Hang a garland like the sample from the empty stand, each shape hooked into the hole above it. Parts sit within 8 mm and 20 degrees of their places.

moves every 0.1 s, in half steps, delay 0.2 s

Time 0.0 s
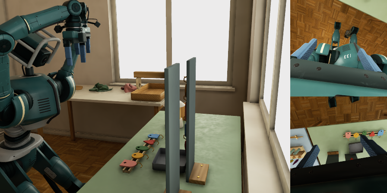C513 R426524516499600499522501598110e373497471 L419518582500600501478501402110e399498645

hold
B500501500
B501504500
B503507500
B504511500
B505514500
B506517500
B507521500
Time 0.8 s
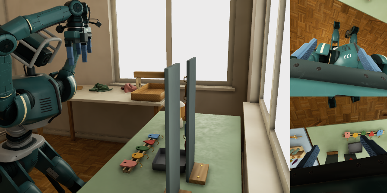C513 R428524519499600500522501598110e375497473 L420518585500600501478501402110e401498647

B507524500
B508526500
B509528500
B511531500
B511533501
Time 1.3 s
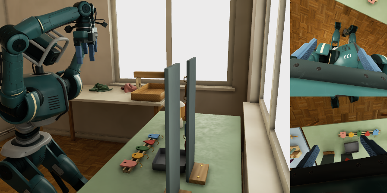C513 R434524530499600499522501598110e381497484 L426518596500600501478501402110e407498658

B512535501
B512536500
B512537500
B512538500
B513539500
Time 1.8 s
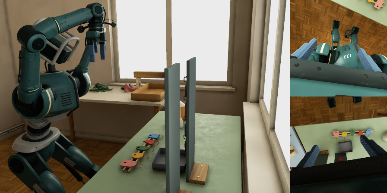C513 R444524546499600499522501598110e392497501 L436518613500600501478501402110e417498675

B513538500
B512537500
B512537500
B512536500
B512535501
